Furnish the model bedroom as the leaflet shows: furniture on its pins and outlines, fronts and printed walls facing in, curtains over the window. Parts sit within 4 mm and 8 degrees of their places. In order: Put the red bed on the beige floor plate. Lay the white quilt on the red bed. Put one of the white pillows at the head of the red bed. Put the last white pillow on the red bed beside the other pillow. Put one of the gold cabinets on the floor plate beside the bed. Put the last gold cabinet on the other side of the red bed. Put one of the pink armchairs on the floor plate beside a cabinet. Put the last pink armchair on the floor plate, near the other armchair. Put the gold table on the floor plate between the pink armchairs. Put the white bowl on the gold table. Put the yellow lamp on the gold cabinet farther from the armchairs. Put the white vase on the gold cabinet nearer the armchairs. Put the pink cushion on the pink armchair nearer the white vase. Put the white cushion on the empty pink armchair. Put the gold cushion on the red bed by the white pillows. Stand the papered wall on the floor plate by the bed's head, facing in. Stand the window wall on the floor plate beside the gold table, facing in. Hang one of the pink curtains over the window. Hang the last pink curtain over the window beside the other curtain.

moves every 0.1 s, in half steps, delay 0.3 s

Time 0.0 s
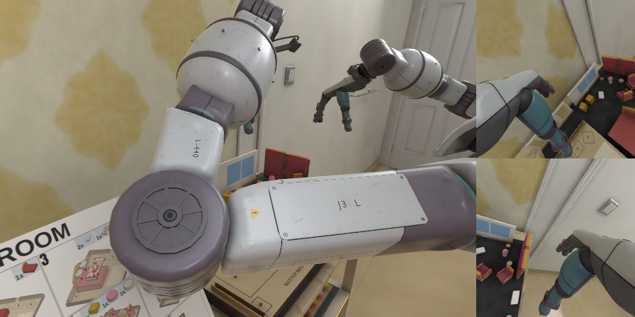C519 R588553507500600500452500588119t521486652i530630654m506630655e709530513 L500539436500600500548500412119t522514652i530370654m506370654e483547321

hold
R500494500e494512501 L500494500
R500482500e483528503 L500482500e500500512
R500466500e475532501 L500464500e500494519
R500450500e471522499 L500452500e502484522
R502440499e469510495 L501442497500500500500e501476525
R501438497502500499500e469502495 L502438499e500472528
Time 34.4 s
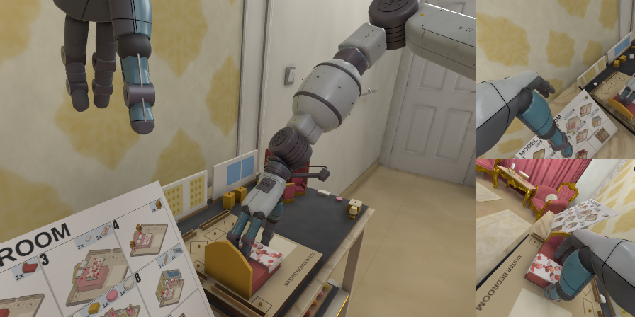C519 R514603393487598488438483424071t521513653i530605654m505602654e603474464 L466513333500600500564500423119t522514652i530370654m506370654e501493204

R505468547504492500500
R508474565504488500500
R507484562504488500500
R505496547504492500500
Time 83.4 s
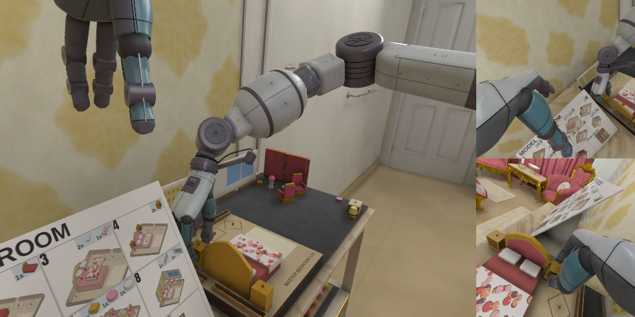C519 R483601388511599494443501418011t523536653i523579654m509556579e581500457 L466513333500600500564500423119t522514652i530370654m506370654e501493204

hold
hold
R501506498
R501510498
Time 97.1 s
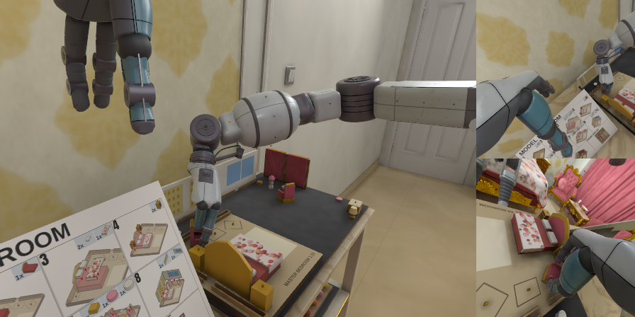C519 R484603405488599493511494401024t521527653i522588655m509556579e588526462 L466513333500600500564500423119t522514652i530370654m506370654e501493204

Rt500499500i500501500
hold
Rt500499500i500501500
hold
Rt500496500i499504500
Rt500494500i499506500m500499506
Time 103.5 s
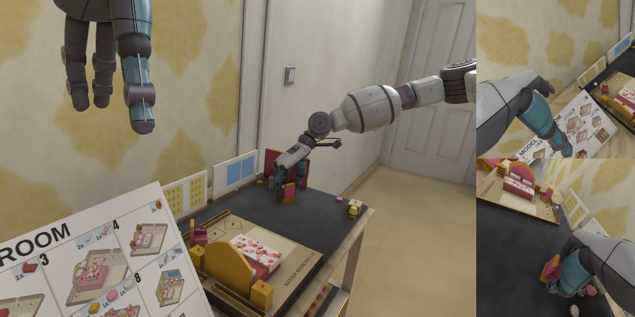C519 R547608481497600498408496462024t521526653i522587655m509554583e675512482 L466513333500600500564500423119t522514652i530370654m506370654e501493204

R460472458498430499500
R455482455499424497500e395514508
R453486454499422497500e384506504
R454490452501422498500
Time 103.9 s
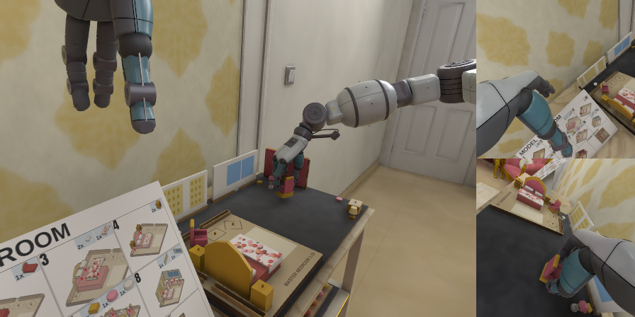C519 R544601477496600498419496442024t521526653i522587655m509554580e671512483 L467513333500600500564500423119t522514652i530370654m506370654e501493204

R457494451501422498500
R457494451499424497500
R456494453499424497500
R456496453501424498500
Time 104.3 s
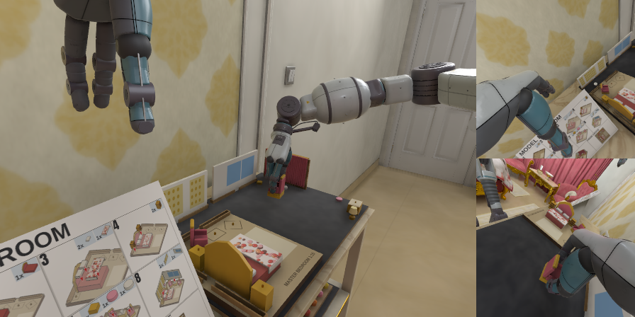C519 R535598468498600497459496409024t521526653i522587655m509555579e650515484 L466513333500600500564500423119t522514652i530370654m506370654e501493204

R457496451502422497500
R457494451502422497500
R457492451502422497500e382488456
R457494451501424498500e389486453
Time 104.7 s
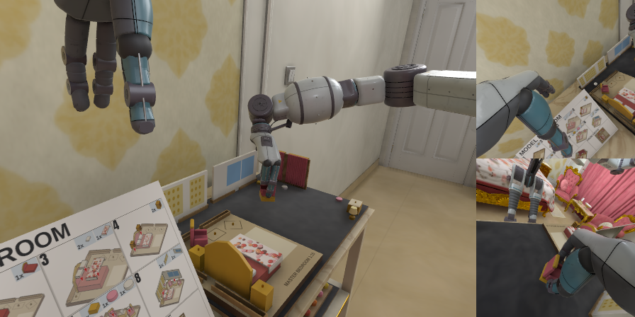C519 R527596458499600496511496401024t521526653i522587655m509555579e627517480 L466513333500600500564500423119t522514652i530370654m506370654e501493204

R455494450503424499500
R457496451503424499500
R457496451503422499500
R457498451504422498500e413480442
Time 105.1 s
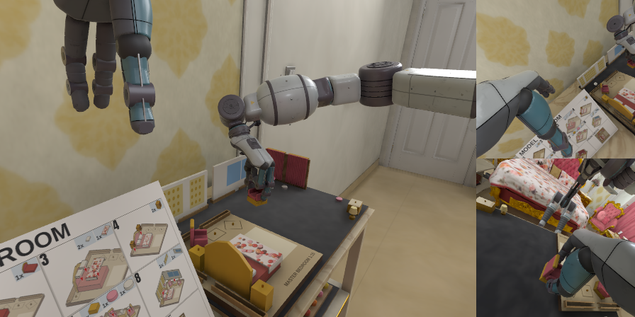C519 R519595449502600497560496420024t521526653i522587655m509555579e604515472 L466513333500600500564500423119t522514652i530370654m506370654e501493204

R457504451503422499500e414458438
R456510453503424499500e421460437
R463522460503434499500e440480448
R475534471503454499500
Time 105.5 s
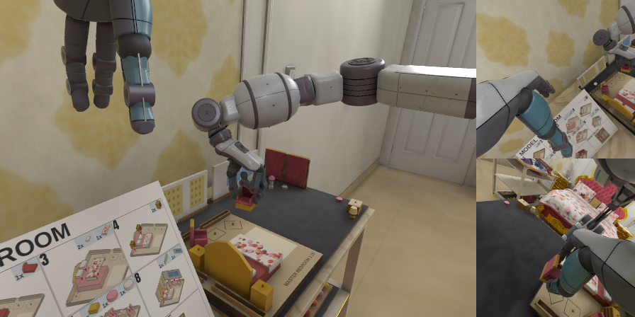C519 R510594439503600498593497462024t521526653i522587655m509555579e587513462 L466513333500600500564500423119t522514652i530370654m506370654e501493204

R488534486502474501500
R496520495
R500504500
hold
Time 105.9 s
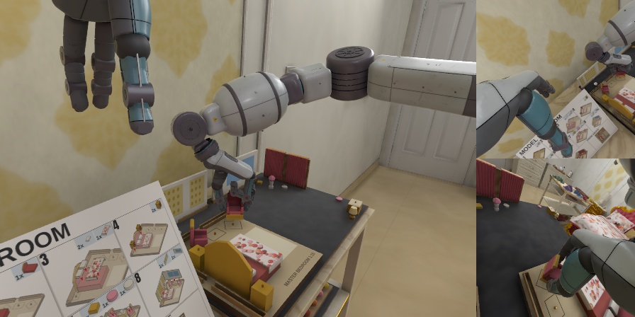C519 R503598431504600500600496506024t521526653i522587655m509555579e574509452 L466513332500600500564500423119t522514652i530370654m506370654e501493204

hold
hold
R500504500
R503510499502500501500
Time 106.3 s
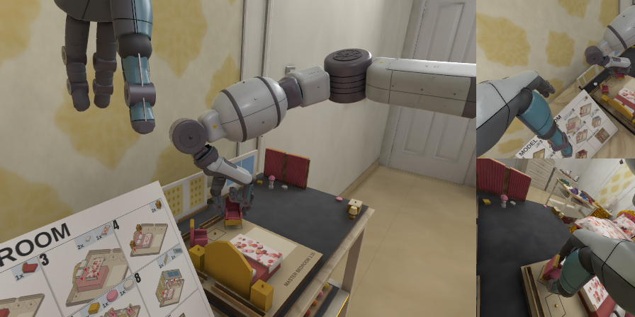C519 R502601431503600501599497511024t521526653i522587655m509555579e573510451 L466513333500600500564500423119t522514652i530370654m506370654e501493204

R503512499
R503512499
R500512500
R500512500
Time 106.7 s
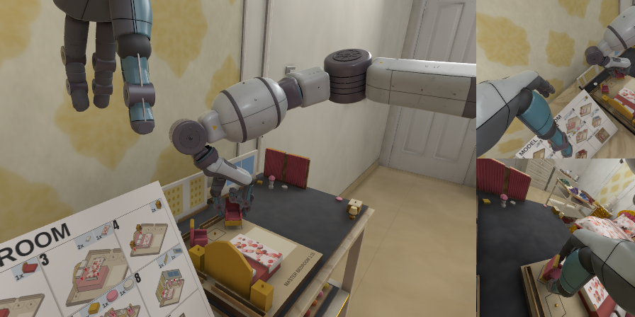C519 R503602431503600501599497511024t521526653i522587655m509555579e573510451 L466513333500600500564500423119t522514652i530370654m506370654e501493204

hold
hold
R500500500
hold
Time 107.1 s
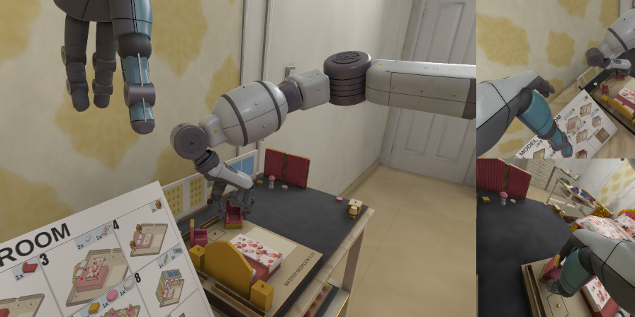C519 R503604431503600502599497511024t521526653i522587655m509555579e573512451 L466513333500600500564500423119t522514652i530370654m506370654e501493204

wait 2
Rt501514497i502486497m500501500
Rt501506499i501494499
Rt500499500i500501500m500499500
Rm500499500
Rt500499500i500501500
hold
Rt500498500i500502500
Rt500494500i499507500m500500503
Rm500500507
Rt500497500i499504500m500501509
R500498500t500501500m500500508
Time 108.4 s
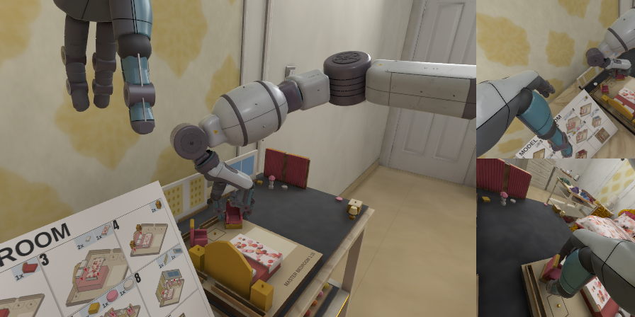C519 R503604431503600502599497511028t521523653i522590655m509554579e573512451 L466513333500600500564500423119t522514652i530370654m506370654e501493204

R500482500m500500507
R500460500
R508438502
R521430508500504500500t500501500i500498500m500500501e521446515
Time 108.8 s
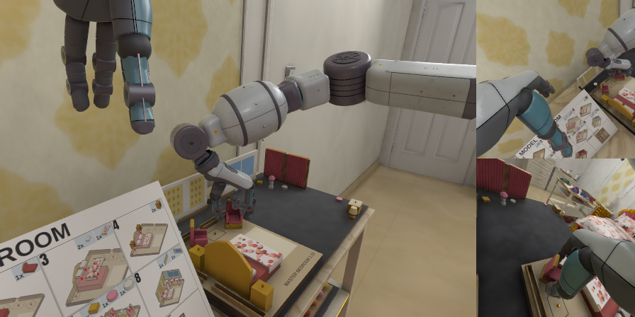C519 R503604431503600502599497511035t521520653i521596655m509554589e573512451 L466513333500600500564500423119t522514652i530370654m506370654e501493204

R540432514500508500500t500502500i500497500e540436526
R558440520499512502500t500507499i501492499m500500499e555442537
R574456528498516503500t500501500i500499500m500500501e573458550
R584468531498518503500i500501500
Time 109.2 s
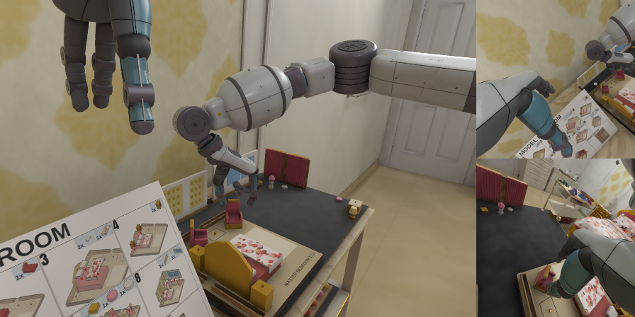C519 R505592432502600502600498509033t521521653i521595655m509554592e576504453 L466513333500600500564500423119t522514652i530370654m506370654e501493204

R592480533498518503500e588454547 Le501500498
R596488534498518503500t500499500e591450542
R601496534498520503500e599466545
R603502533499522502500e607486547
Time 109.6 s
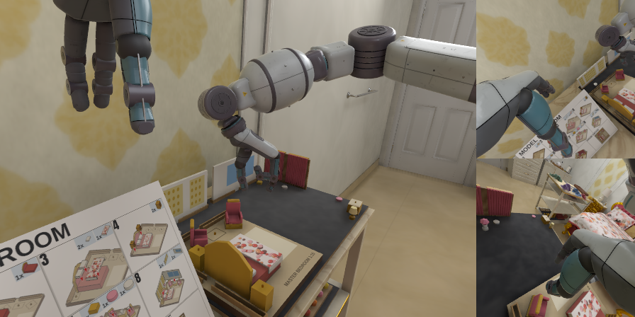C519 R520583437499600502600501499030t521523653i522592655m509554593e590494462 L466513333500600501564500423119t522514652i530370654m506370654e501492204

R606508537499522502500e607492542
R608512538500522504500
R608512538500522504500
R609514536500522504500
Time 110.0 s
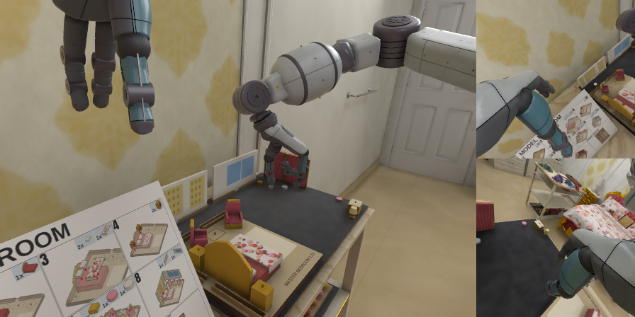C519 R540582444496600502599504485030t521523653i522593655m509554593e610487471 L466513333500600501564500423119t522514652i530370654m506370654e501492204

R607514535501522503500
R607514535501522503500
R605514534501520503500
R605516534500520504500
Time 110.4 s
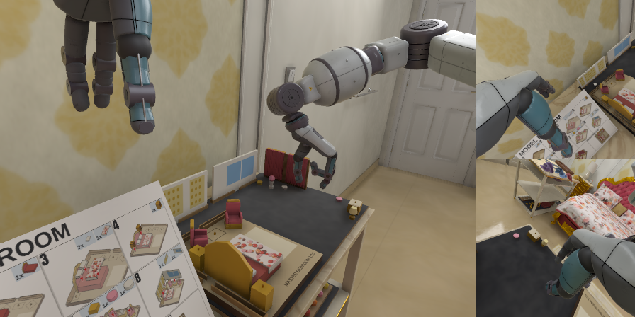C519 R562585451492600503595508470030t521523653i522593655m509554593e634487479 L466513333500600501564500423119t522514652i530370654m506370654e501492204

R602518532501520503500
R597524532501520503500
R586534527501518503500
R574546525503516502500e581526489
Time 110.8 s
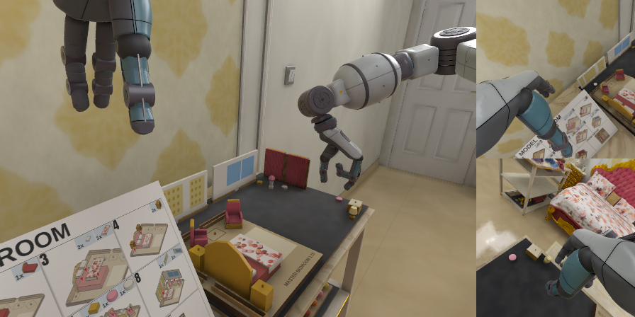C519 R583588458490599505589511456030t521523653i522593655m509554593e660491481 L466513333500600501564500423119t522514652i530370654m506370654e501492204

R553552517502510501500e551522493
R533554510502506501500
R514538504
hold
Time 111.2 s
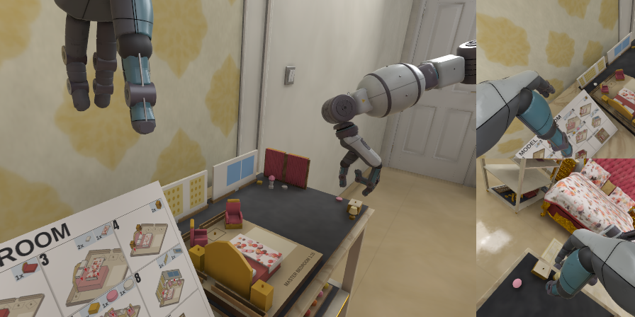C519 R600596464488599508583514446030t521523653i522593655m509554593e681496480 L467513333500600501564500423119t522514652i530370654m506370654e501492204

hold
R500498500
hold
R499506502
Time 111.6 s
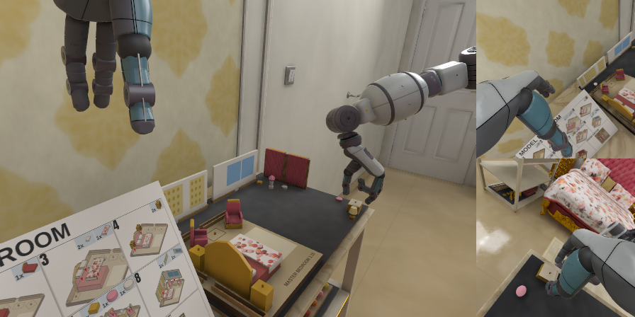C519 R603602465488599508582515445030t521523653i522593655m509554593e685500479 L466513333500600500564500423119t522514652i530370654m506370654e501492204

R499522502499500497500
R501536503
R501540503e495534504
R500534500e505538503
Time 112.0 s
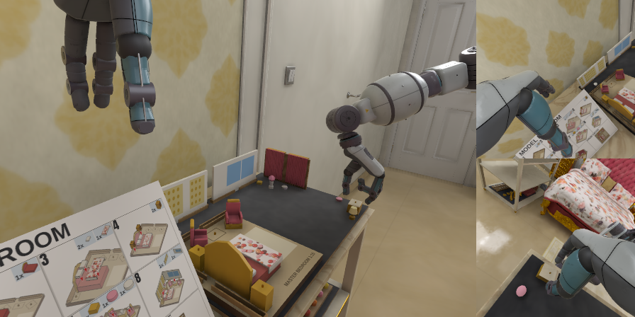C519 R603603465488599508582515445030t521523653i522593655m509554593e685500479 L466513333500600500564500423119t522514652i530370654m506370654e501492204

hold
R503508499
R499498502
R500500500500502500500t500503500i500497500
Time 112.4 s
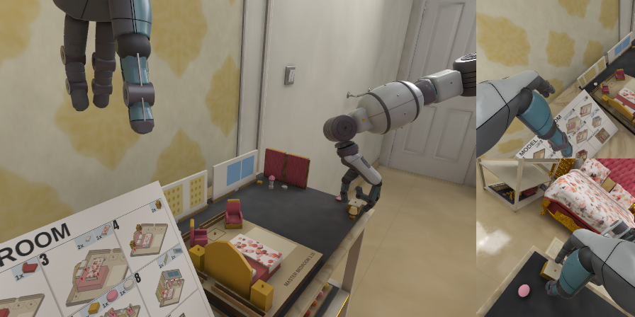C519 R603610465489599508582513445030t521523653i522593655m509554593e683505480 L466514333500600500564500423119t522514652i530370654m506370654e501492204

Rt500505500i501494500
Rt500505500
Rt500504500i501494500
Rt500504500i500495500
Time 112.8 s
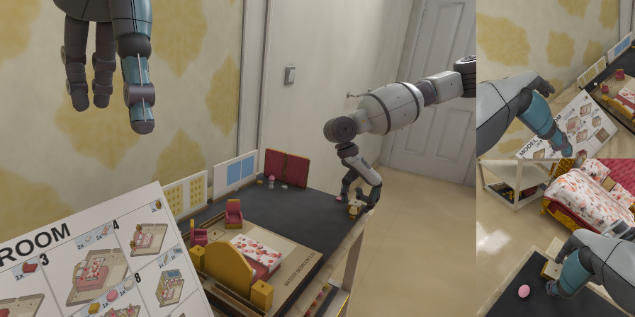C519 R603610465489599508582513444029t521524653i522592655m509554593e683506480 L466513333500600500564500423119t522514652i530370654m506370654e501492204

Ri500495500
Rt500504500i500495500
Rt500501500i500497500
Rt500507498i501492498m500500497
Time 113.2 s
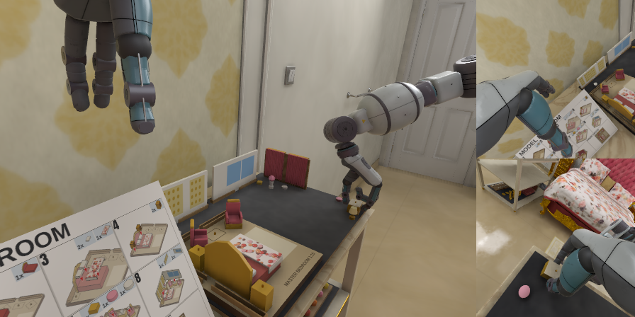C519 R603610465489599508582513444020t521529653i523585655m509554593e684506480 L466513333500600500564500423119t522514652i530370654m506370654e501492204

Rt501514497i502486496m500499496
Rt501517496i502484495
Rt501517496i502484495m500500496
Rm500500496
Rm500500496
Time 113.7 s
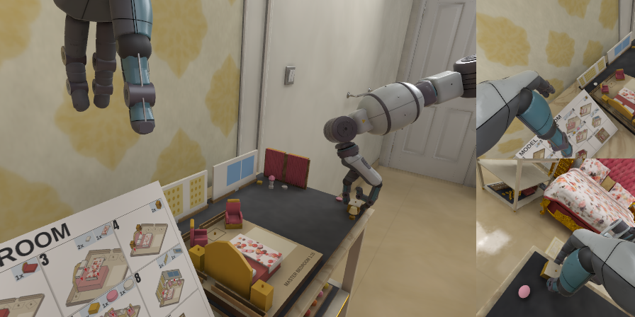C519 R603610465489599508582513444018t521530653i523582655m509554591e684506480 L466513333500600500564500423119t522514652i530370654m506370654e501492204

Rm500500496
R500498500
R497478498t502516497m500500496
R492452498
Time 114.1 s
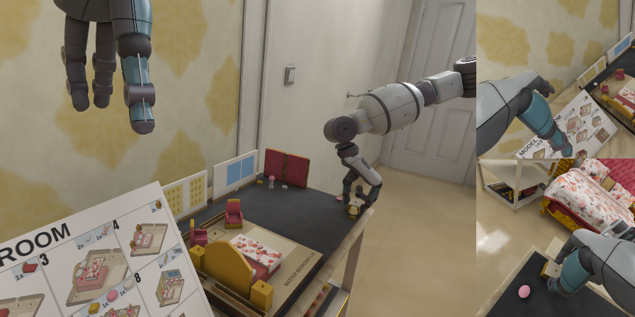C519 R603610465489599508582513444017t521531653i523582654m509554586e684506480 L466513333500600500564500423119t522514652i530370654m506370654e501492204

R476434490m500500497
R459430483
R439434473500502500500m500501498e448468509
R425444470e428468508
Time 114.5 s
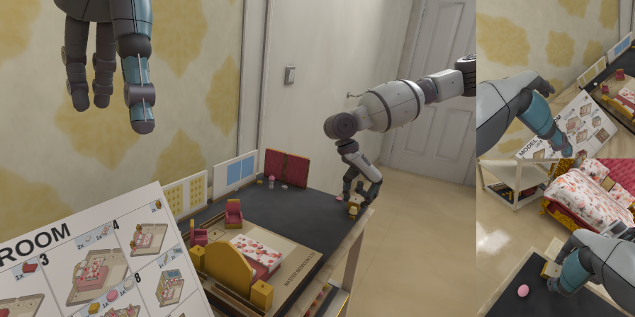C519 R602606465489599508582514444017t521531653i523582654m509554582e684505480 L466513333500600500564500423119t522514652i530370654m506370654e501492204

R412456464e415472510
R406466463498502499500e404480509
R401472460e399482506
R397480458499504502500e395486501
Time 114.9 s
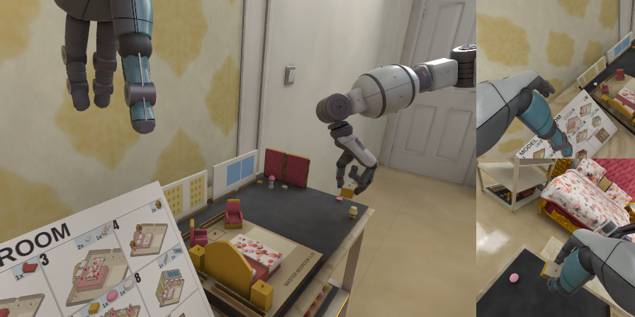C519 R592592460489599509581514443017t521531653i523582654m509555579e675499481 L466513333500600500564500423119t522514652i530370654m506370654e501492204

R392482455e391488496
R390486454499504502500e387494491
R389488456e385496486
R389490456499504502500
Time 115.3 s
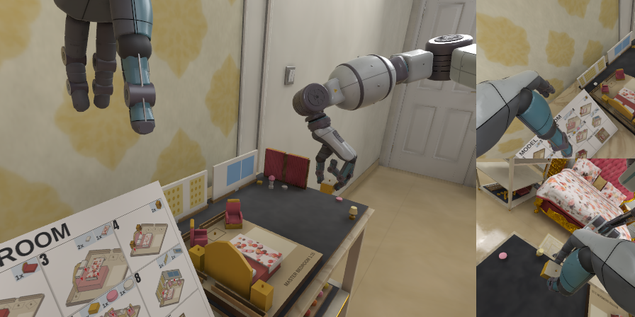C519 R572586452490599508580513442017t521531653i523582654m509555579e655495482 L466513333500600500564500423119t522514652i530370654m506370654e501492204

R389490456
R390490454
R390490454501502503500e397498467
R392492455501504503500
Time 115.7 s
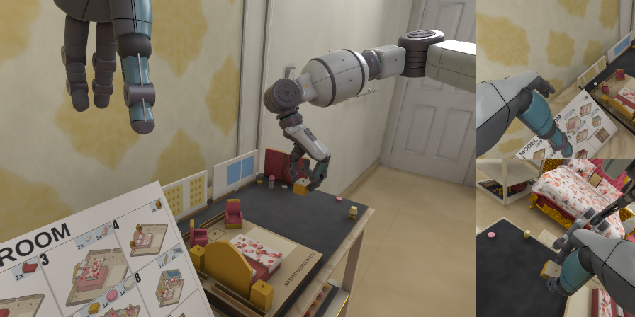C519 R549584443490599508579513440017t521531653i523582654m509555579e631494480 L466513333500600500564500423119t522514652i530370654m506370654e501492204

R394498456
R396502460500502500500
R401510460500502500500
R404518462501504503500
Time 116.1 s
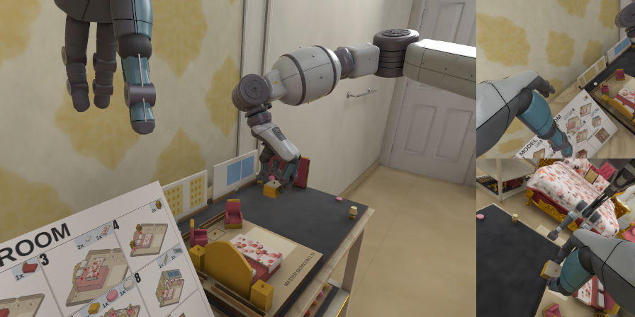C519 R527582433490599509578513438017t521531653i523582654m509555579e610494473 L466514333500600500564500423119t522514652i530370654m506370654e501493204

R412528464e422522452
R419540468501502503500t503517496i502484496m500501499
R435554473
R453570481
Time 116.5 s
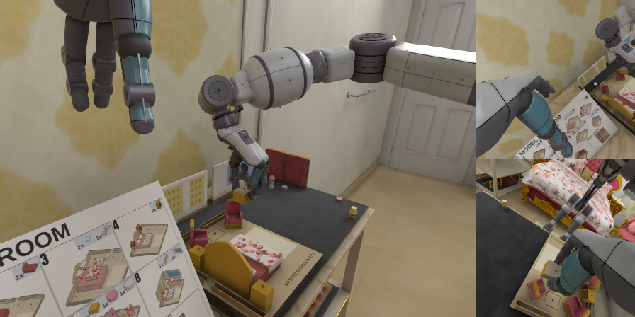C519 R506583425491599508577512437017t521531653i523582654m509555579e590499463 L466513333500600500564500423119t522514652i530370654m506370654e501493204

R473570491
R488562497
R497540501
R502516501502502501500
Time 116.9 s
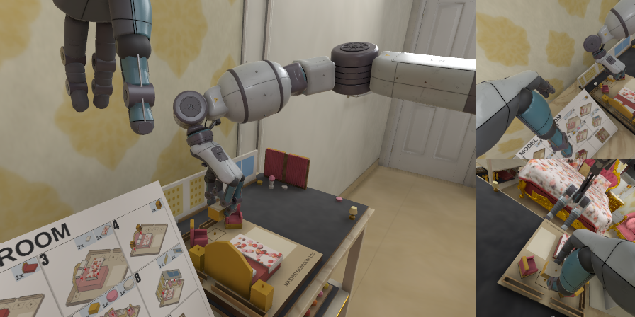C519 R492593419491599508576512436017t522531653i523582655m509556578e577506454 L466514333500600500564500423119t522514652i530370654m506370654e501492204

hold
hold
hold
R499502502500498500500
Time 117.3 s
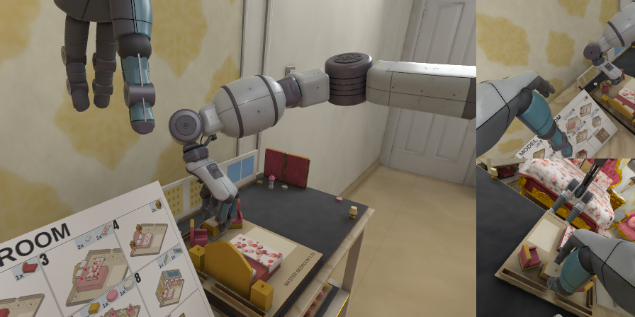C519 R491602418490599509576513436017t522531653i523582655m509556578e574512452 L466513333500600500564500423119t522514652i530370654m506370654e501492204

R498504503497494498500
R498508503497492498500
R499510502
R500512500
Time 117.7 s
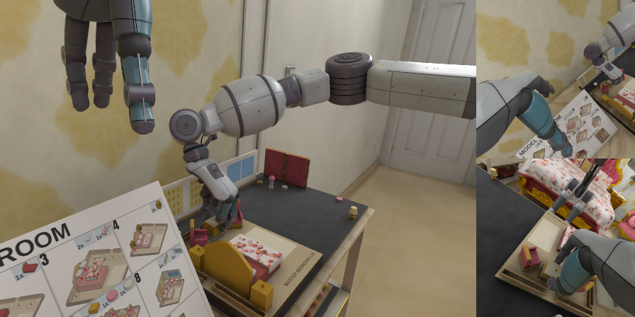C519 R491602419490599509576513436017t522531653i523582655m509556578e574512452 L466513333500600500564500423119t522514652i530370654m506370654e501492204

R500510500
R500510500
R499510502
R499508502
